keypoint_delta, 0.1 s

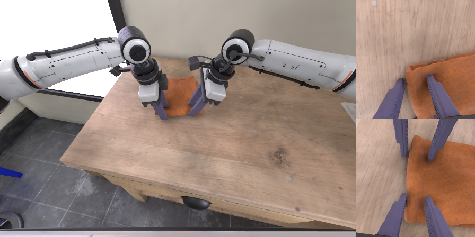R 51 409 369, -33 94 12, 0 -13 99, 35. L -51 412 360, 18 98 12, 0 -13 99, 45. Base. Head 0 52. Camera 590, 0 79 62, 100 0 0

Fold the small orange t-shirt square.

R500502500500501488500500508 L500501501500501498500501498 B500500500 E500500
